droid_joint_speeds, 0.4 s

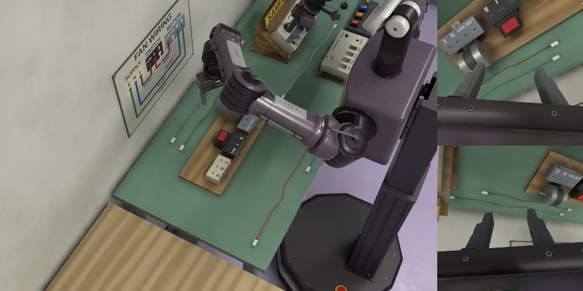R joints -7 96 16 131 -65 6 111, 431 -274 255, 38 28 -88, -44 89 10, 47. L joints 117 14 -122 83 -69 29 120, 539 73 223, 0 0 -100, 61 79 0, 70. Torso joints 756. Base. Camera -54 1076 1667, 28 -48 -83, -88 -48 -2

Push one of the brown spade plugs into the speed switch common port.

[-0.03, -0.71, 0.10, 0.02, 0.01, -0.10, -1.44, 0.80, 0.11, -0.04, -0.21, -0.02, 0.18, 0.15, -1.27, 0.80, -0.004, 0.000, 0.000, 0.000]
